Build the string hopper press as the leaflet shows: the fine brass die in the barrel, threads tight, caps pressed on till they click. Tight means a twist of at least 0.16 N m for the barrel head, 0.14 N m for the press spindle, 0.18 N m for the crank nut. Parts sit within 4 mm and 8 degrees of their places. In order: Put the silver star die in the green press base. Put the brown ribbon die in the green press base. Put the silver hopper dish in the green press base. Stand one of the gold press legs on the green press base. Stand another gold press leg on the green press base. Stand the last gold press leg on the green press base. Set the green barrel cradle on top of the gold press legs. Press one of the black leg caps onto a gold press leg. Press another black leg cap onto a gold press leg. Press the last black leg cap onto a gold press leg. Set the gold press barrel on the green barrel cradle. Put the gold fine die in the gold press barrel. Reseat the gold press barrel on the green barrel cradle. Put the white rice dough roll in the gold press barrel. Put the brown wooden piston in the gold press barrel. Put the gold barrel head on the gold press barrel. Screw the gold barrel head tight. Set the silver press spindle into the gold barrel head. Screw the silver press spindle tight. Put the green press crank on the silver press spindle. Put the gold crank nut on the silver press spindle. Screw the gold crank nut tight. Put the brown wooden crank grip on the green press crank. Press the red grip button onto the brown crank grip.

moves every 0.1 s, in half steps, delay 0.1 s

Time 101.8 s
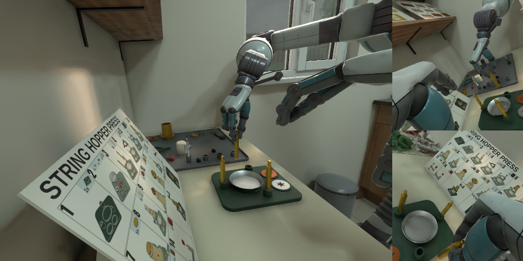C519 R533556387501600501424501435001t522541653i525570655m509556579e592471508 L549532311473590535554544428119t521514652i530370654m506370654e644442197

R529512475500494500500
R517518486499496498500
hold
R502506499
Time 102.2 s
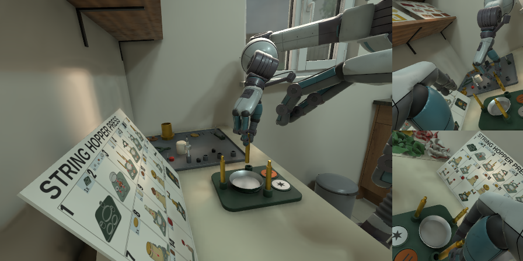C519 R539559382501600500427501431001t522541653i525570655m509556579e590473507 L549532311473590535554544428119t521514652i530370654m506370654e644442197

hold
hold
hold
R502502499
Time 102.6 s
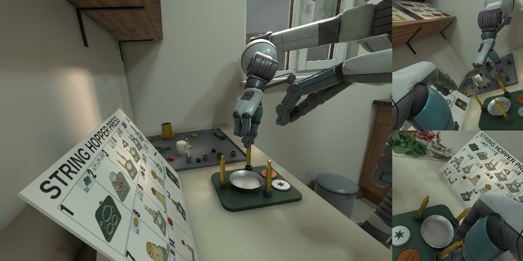C519 R539559382501600500427501431001t522541653i525570655m509556579e590473507 L549532311473590535554544428119t521514652i530370654m506370654e644442197

R500506497t502509498
R500506497
R500504500
R500502500
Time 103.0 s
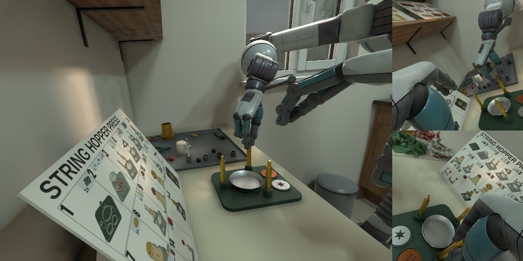C519 R539561381501600500427501431001t522541653i525570655m509556579e589474506 L549532311473590535554544429119t521514652i530370654m506370654e644442197

R500504500
R500504500
R500506500
R500506500
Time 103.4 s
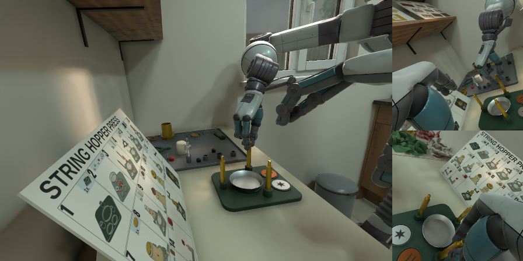C519 R539562381501600500427501431001t522541653i525570655m509556579e589475506 L549532311473590535554544428119t521514652i530370654m506370654e644442197

R500508500
R500508500
R500510500503500500500
R499510498
